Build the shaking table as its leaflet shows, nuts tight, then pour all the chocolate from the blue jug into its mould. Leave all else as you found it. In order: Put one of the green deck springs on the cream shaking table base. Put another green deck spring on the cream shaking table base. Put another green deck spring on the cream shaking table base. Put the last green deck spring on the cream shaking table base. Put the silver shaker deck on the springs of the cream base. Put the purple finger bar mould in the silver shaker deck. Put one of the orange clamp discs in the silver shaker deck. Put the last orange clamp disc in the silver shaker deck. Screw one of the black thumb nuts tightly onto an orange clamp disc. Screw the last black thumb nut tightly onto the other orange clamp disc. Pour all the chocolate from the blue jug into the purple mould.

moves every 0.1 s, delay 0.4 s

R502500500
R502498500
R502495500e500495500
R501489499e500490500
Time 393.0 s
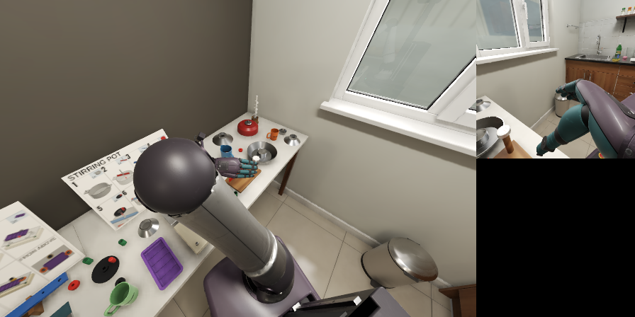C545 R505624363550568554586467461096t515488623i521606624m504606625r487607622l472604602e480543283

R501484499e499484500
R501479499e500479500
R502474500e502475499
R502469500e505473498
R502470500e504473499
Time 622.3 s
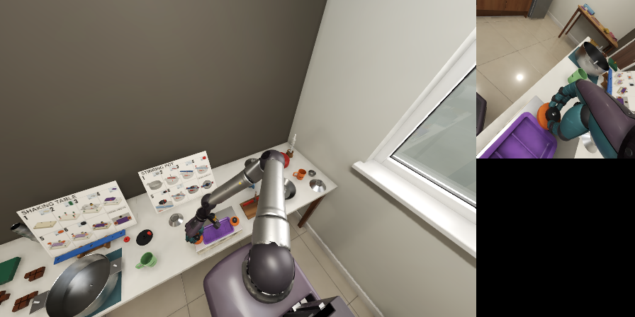C545 R446721323500600497418499443020t510529624i524563625m507566626r490540564l479539558e534617359

R501498503502509500500t523532487l500500498
Rt522532487i497488496r500501497l500500498
hold
Rt515529490i497488496m497483492l500500499
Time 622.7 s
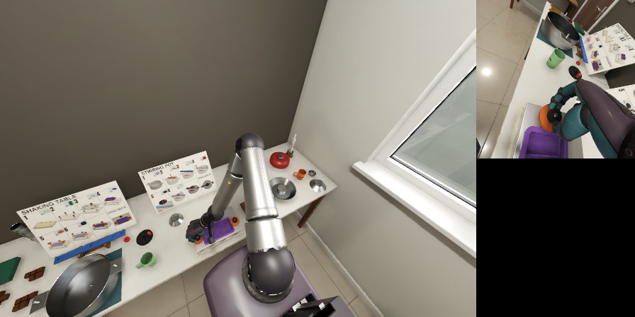C545 R447721323498600497401498487017t502531622i525559624m509565626r491540561l480539555e511594356

R501499499t509513497i498494498m498492497r499500500
Rt500499500i500500499m500501500r500499501l500500501
Rt500497500i500502500m501503500
Rt501496500i500505500m501505500
Rt505491500i500510500m500508499r500500502l500500502
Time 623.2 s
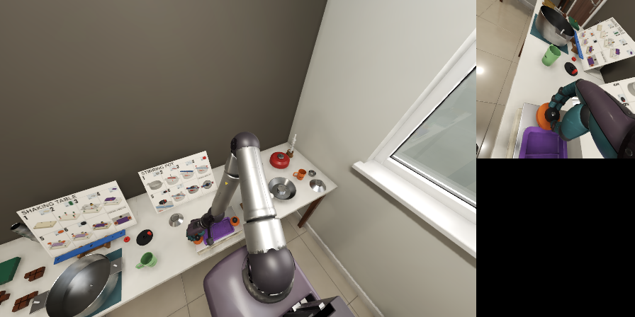C545 R447721323498600498400498491017t505531623i524562625m508564625r491541557l479539553e507592354

Rt508492501i500510501m498506500l500500504
Rt507495501i500505501m498503500r499501504
Rt505499501r499500504l500500504
Rt503501501r500500502l500500502
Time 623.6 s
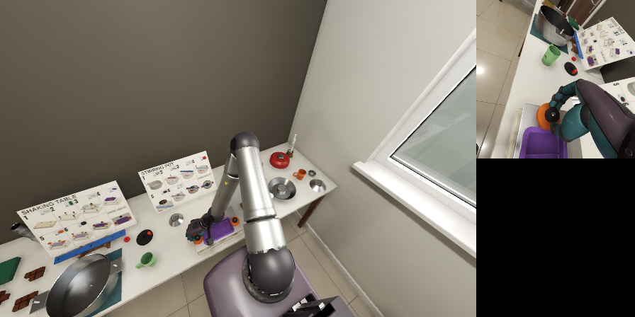C545 R447721323498600498400498491025t505527623i524566625m509568625r491540559l479539554e506592354

Rm499500500r500500502
Rr500500502l501500501
Rt501500500
Rr500500502
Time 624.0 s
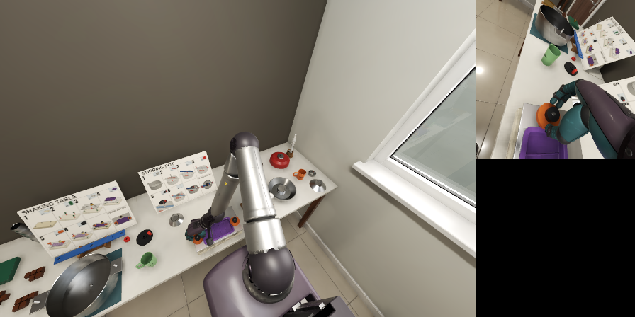C545 R447721323498600498400498492037t513521624i524573626m507573625r490540563l478539558e506591354

hold
R501491500
R502479500499499500500
R506471505498493500500
R512470513497486500500
R518472522496479499500e610533507
R524471531496474498500e613552501
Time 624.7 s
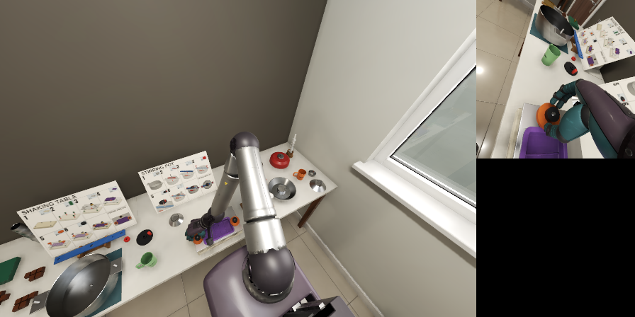C545 R447721323498600498400498492037t515521625i524573626m506573625r490540566l479539560e506591354

R527468535495469498500e593557494
R529466538494465497500
R531464540493461496500
R533462542492458495500
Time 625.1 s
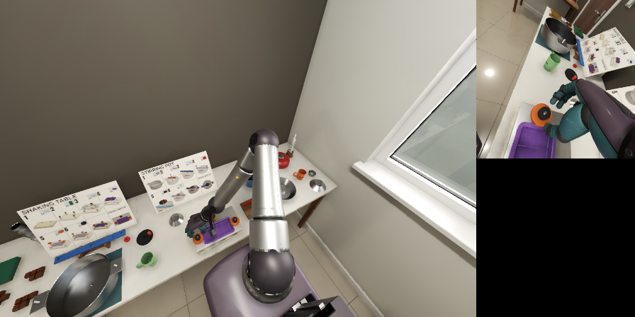C545 R450711327500600495402499478037t515521625i524573626m506573625r490540566l479539560e528591355

R534461542493456494500e479497507
R534462542493456493500
R533464541495456492500
R533468541496455491500
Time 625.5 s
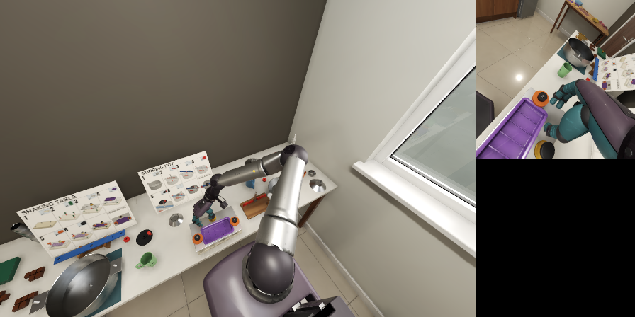C545 R459700339507599490418500442037t515521625i524573626m506573625r490540566l479539560e552606353

R534474541498455490500
R534481541499455489500
R534489540501456489500e462482502
R534496540502456490500e461473498
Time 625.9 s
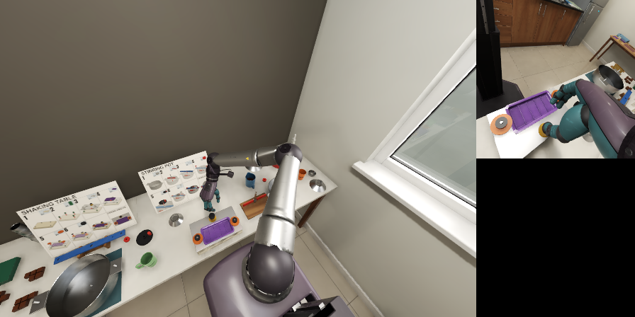C545 R474686355521597491464499407037t515521625i524573626m506573625r490540566l479539560e542603355

R535504540503456491500e461466494
R536511540504455491500e470474494
R537517540505455492500
R538523540506455492500
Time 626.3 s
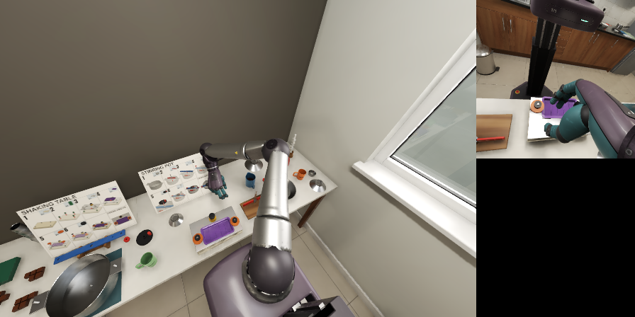C545 R486680370534594505516500401037t515521625i524573626m506573625r490540566l479539560e530597356

R539527540507455493500
R539531540508455494500
R539533540508455496500
R539534540509455497500
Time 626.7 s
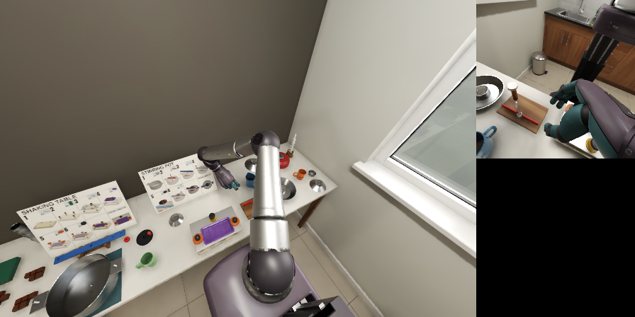C545 R499684385534590528563500422037t515521625i524573626m506573625r490540566l479539560e524590354

R539534540509455499500
R538534539508456500500e531507498
R536533536507459501500e535512498
R530532528506465501500e533518499
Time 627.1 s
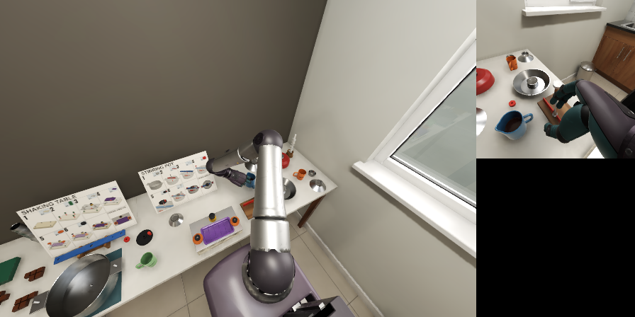C545 R512695401519584551594500465037t515521625i524573626m506573625r490540566l479539560e529589354

R520532518504476501500
R510528508502486501500
R503518502
hold
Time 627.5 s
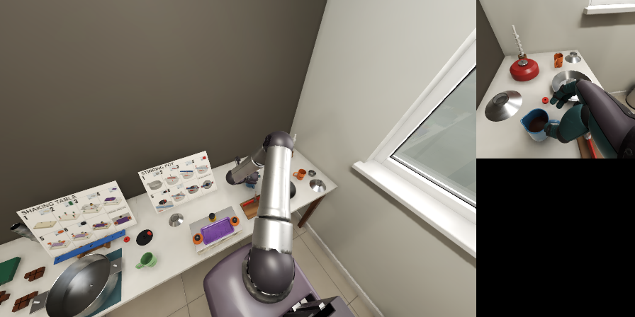C545 R522704414494579561600500509037t515521625i524573626m506573625r490540566l479539560e537591353

hold
hold
hold
Rt500497501i499504501m500501501
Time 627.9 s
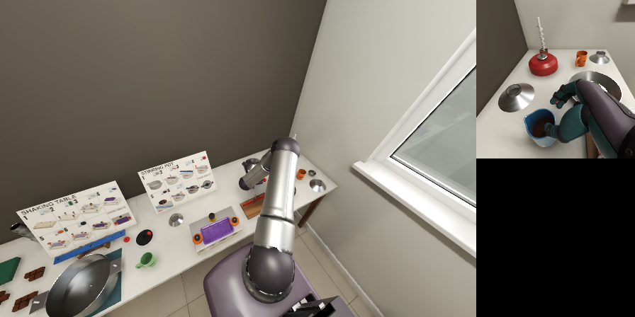C545 R527714419480577561595501530037t515521625i524573626m506573625r490540566l479539560e542598354

Rt500488502i499513502m500509502r500498510l500500502
Rt500476501i498525501m499521502r498508536l501499522
Rt500472498i498526498m498527500r496538553l497519545
Rt500479496i498517497m498521499r495565543l493554543
Ri499509497m499515498r497558520l492564520
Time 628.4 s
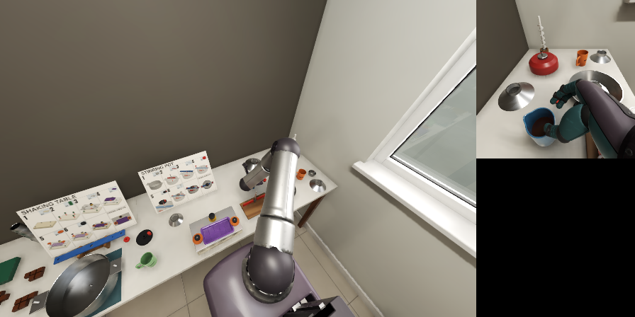C545 R527714419480577561595501531040t515519625i524575626m506573626r490540566l479539560e543598354

Rr502528502l496546498
Rr502512498l500516494
Rl500506497
hold
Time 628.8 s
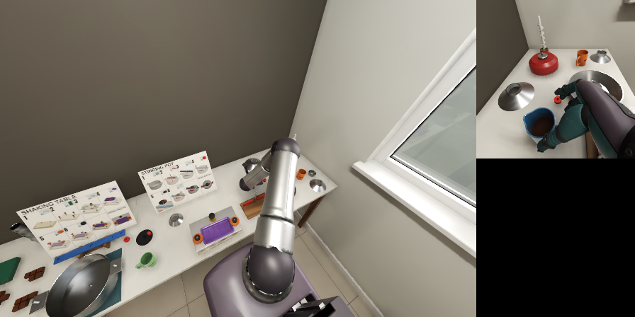C545 R527714419480577561595501531095t515491624i521601626m504601627r486586623l474572610e543598354

hold
hold
hold
hold
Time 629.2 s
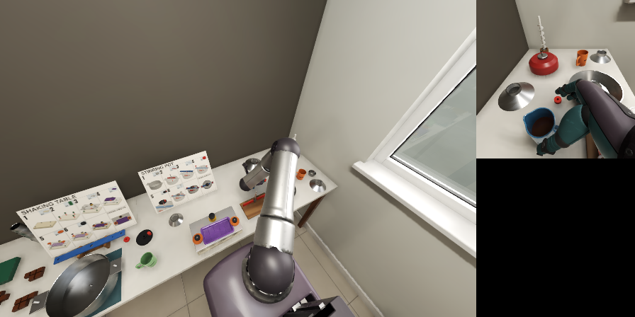C545 R527714419480577561595501531096t515488623i521603625m504607626r487607622l472604603e543598354

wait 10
R500508502501496499500t500502501i500499500m500497500r500497500l500498501
R499517505501491499500
R498525508501490499500
R496528510500491500500i500503499
R495527511
R494524511
R494520510
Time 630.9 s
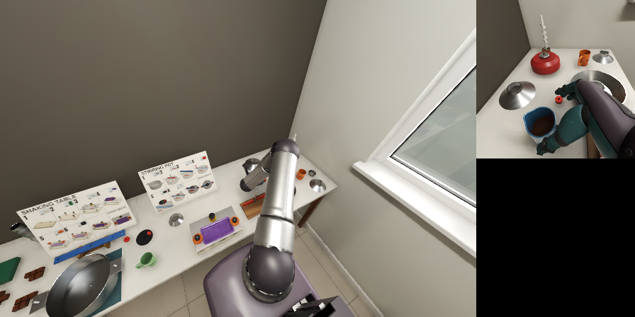C545 R527717420478576561594500535096t515489623i521600626m504604626r487604622l472602603e543600355

R495518509
R496517508
R497514507
R497510504
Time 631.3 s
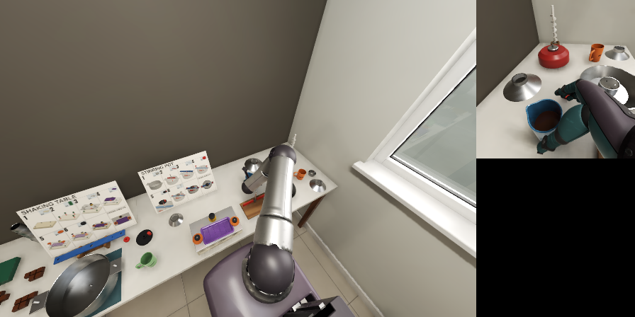C545 R525726424473577558591500542096t515490624i521600626m504604626r487604622l472602603e542609356

hold
hold
R500499499i500503499
Ri500504499
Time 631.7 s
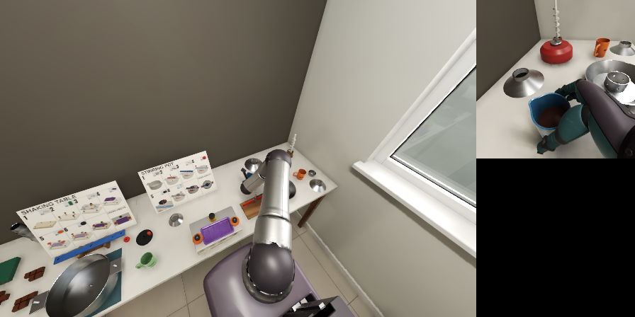C545 R523733427473577558591500542096t515490624i521600626m504604626r487604622l472602603e540616357

hold
hold
Ri500501500
R499498499i500499500
hold
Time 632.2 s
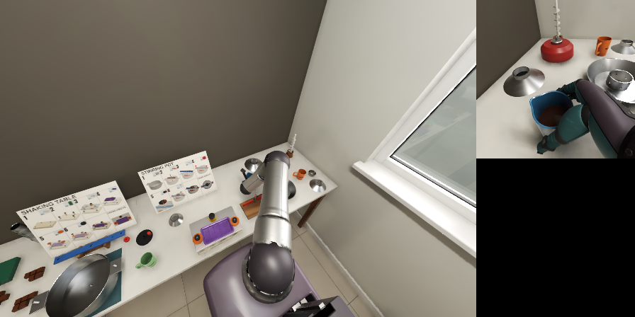C545 R523734428473577558591500542096t515490624i521601626m504604626r487604622l472602603e539617358

hold
Ri500503499
hold
Ri500505498
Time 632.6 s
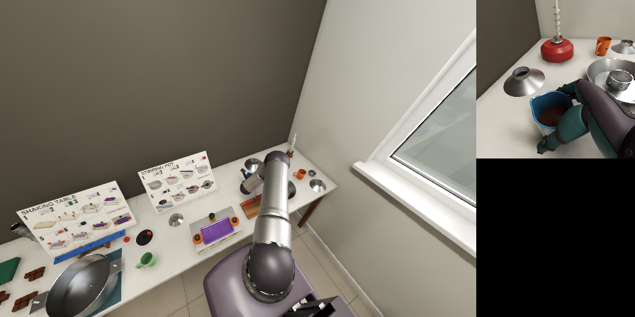C545 R523734428473577559591500542096t515490624i521601626m504604626r487604622l472602603e539617358

Rt500507501i500504499m500496500r500495500l500499501
hold
Ri500503499m500496500r500495500
Rt500504500m500496500r500495500l500497501
Rm500496500r500495500l500497502
Rt500503500m500496500r500495500
Rt500503500m500495500r500495500l500501500
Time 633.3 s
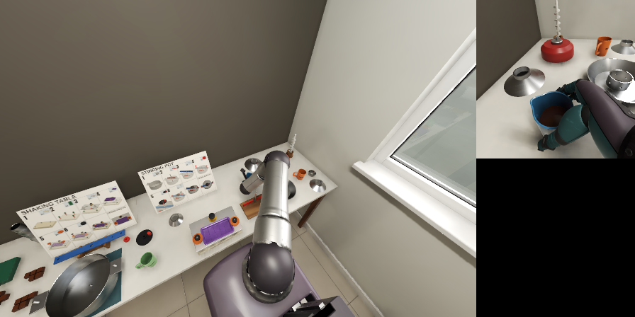C545 R523734428473577558591500542091t515496625i521603625m504601626r487600622l472602604e539617358

Rt500503500r500495500l500499500
Rt500503500m500495500r500495500l501498501
Rt500503500m500495500r500495500
Rt500503500m500495500r500495500l500496502
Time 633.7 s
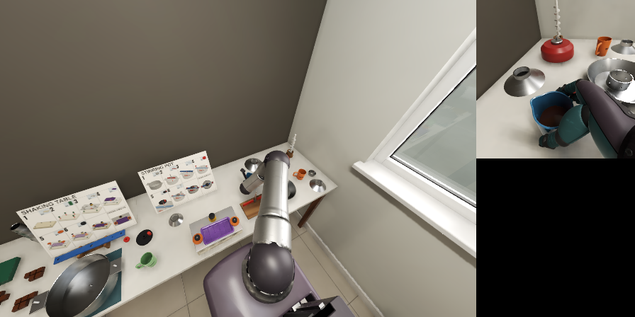C545 R523734428473577558591500542085t515500625i521603625m504596626r488594622l472599605e539617358

Rt500503500m500495500r500495500l500497501
Rt500500499m499500500r500495500l500496502
Rt500511500i500495501m500497499r500506500
Rt501525499i500488503m500494499r500508500
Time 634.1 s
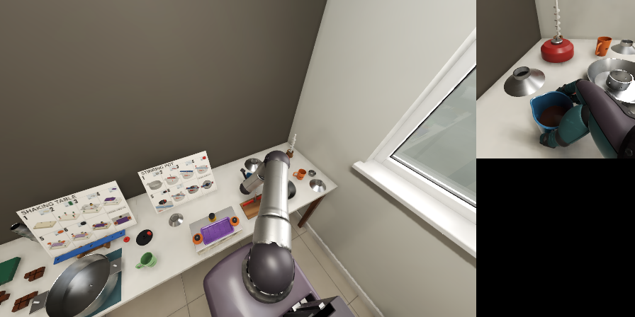C545 R523734428473577558591500542078t515503625i521603625m504590626r488588621l472598606e539617358

Rt502535496i500483503m500490499r500507500
R501497499i500487502m500490499
R501492500t501534494i500488501m500487498r500495500l500499500
R501484500t501534494i500492501r500495500
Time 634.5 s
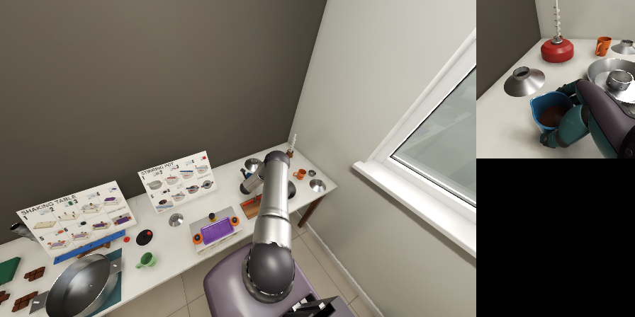C545 R523734428473577558591500542076t515504624i521601626m504589625r487585622l472593608e539617358

R500475499m501485498r500495500
R500467498m501484498r500501500e506473496
R500458498
R499450497500498500500
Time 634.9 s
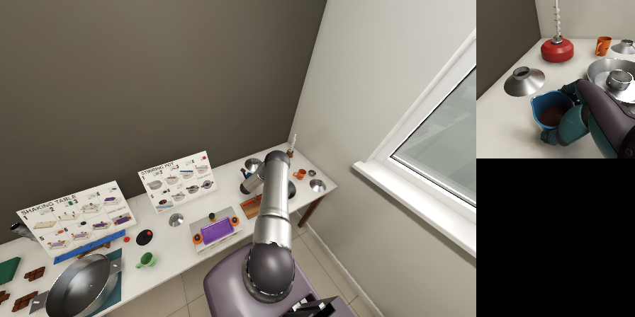C545 R523733427473577558591500542067t515508625i521592628m504589625r487590622l472592608e539616357

R498442494500497500500r500499500
R495441485500492500500
R491444474500485500500
R487454461501478500500
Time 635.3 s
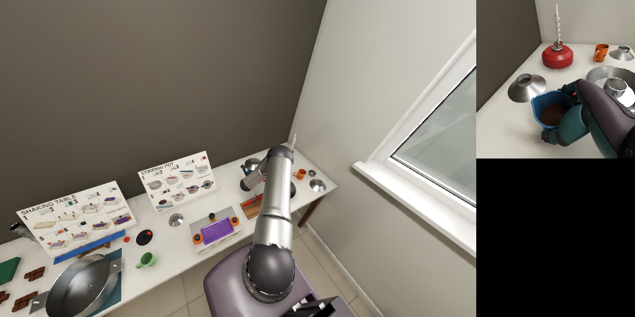C545 R523723427473577558591500542068t515509625i521593627m504590625r487588622l472591608e541608356

R484466451500472500500e533464471
R481478444500469500500e539477472
R479488441500467500500e541488474
R478494440500466501500e541495475
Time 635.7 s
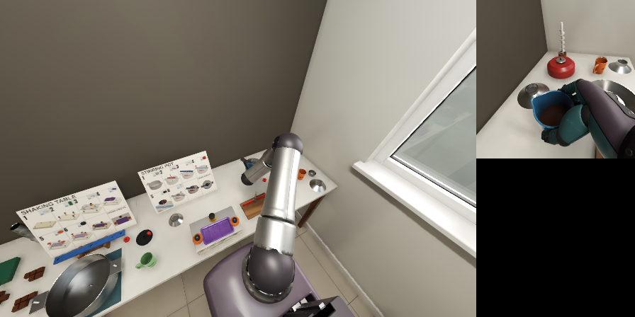C545 R521704423468577556587500550068t515509625i521593627m504590625r487588622l472591608e543589350

R477498440500465501500
R477498440500465501500
R477499440500465501500
R477499440500465501500
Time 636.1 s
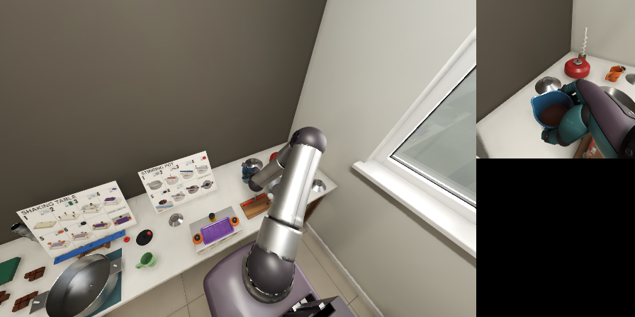C545 R514695405452577542565499576068t515509625i521593627m504590625r487588622l472591608e555578341

R477500440500465501500
R477500441500466501500
R477501442501466501500t503532494i500492501m500484499
R478503446500468501500
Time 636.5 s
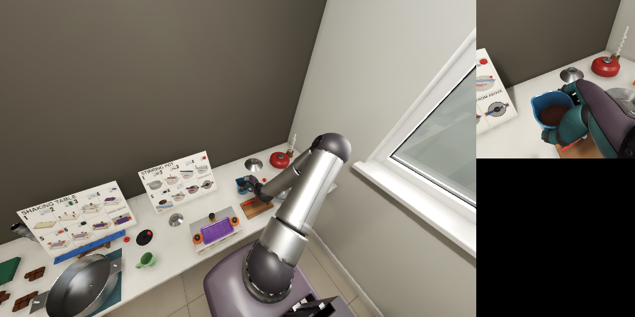C545 R505695382438577515524500597068t515509625i521593627m504590625r487588622l472591608e571579331

R480505451500472500500
R484508461500477500500
R488512471500483500500
R492512482500490500500e505518503
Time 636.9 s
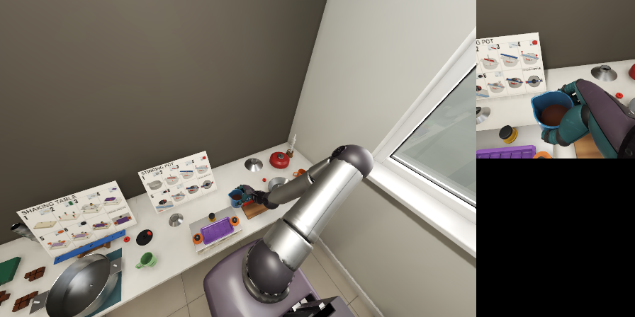C545 R497695363436576493488500599068t515509625i521593627m504590625r487588622l472591608e580583324

R496508491500495500500e500508505
Re497503504
R499500499
hold
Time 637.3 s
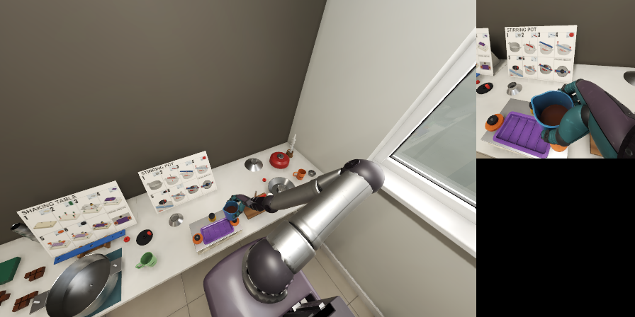C545 R492698348441576474460500591067t515509625i521593627m504590625r487588622l472591608e588592320

hold
hold
hold
hold
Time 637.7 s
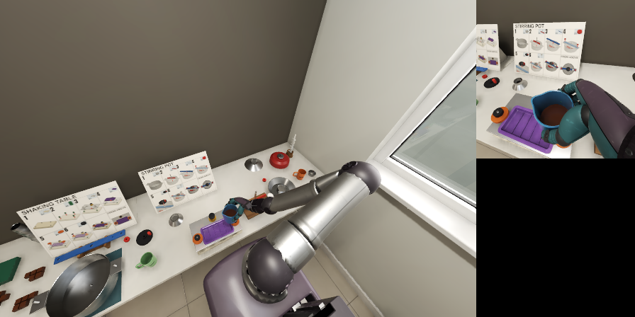C545 R491700346442576471456500590067t515509625i521593627m504590625r487588622l472591608e588594321

R499499499
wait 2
R500499499
Ri500494501
R499500499
R495501496502497496500
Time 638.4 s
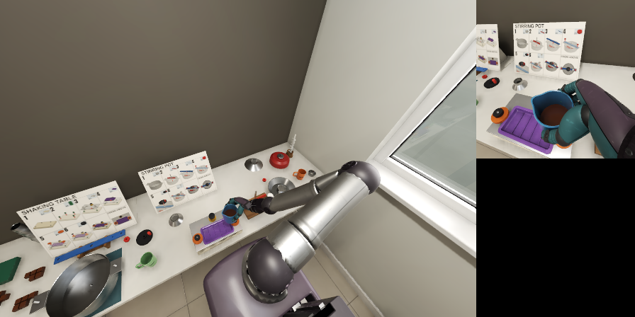C545 R490700346442576471456500590067t515509625i521593627m504590625r487588622l472591608e588594321

R489503492504493491500
R483504488506489485500
R481505487508488480500
R485502490510491477500
R491498494512495475500
R496495497513498474500
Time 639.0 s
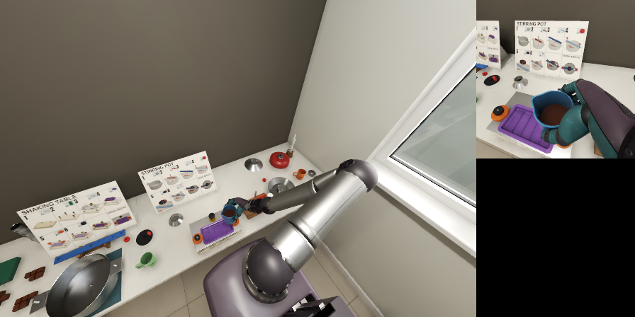C545 R489701345446579471453500588068t515509625i520594627m504590625r487588622l472591608e585593324

R498494498513499474500
R497496498513500474500
R496498498513500475500
R496499497512500478500t500531494r500501500
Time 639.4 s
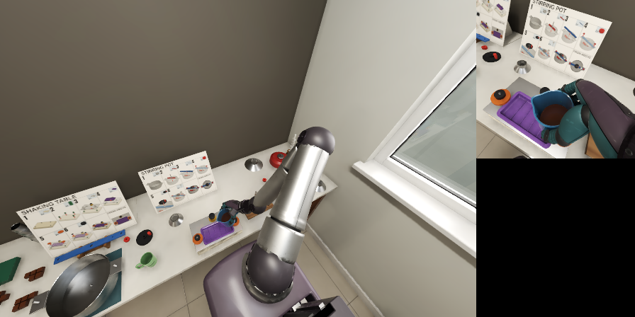C545 R485703341471592475444505582068t516510625i520594627m504590625r487588622l472591608e552574340

R497499497510500482500
R498500497507500485500
R499501497506500488500r500499500
R498502498505500490500
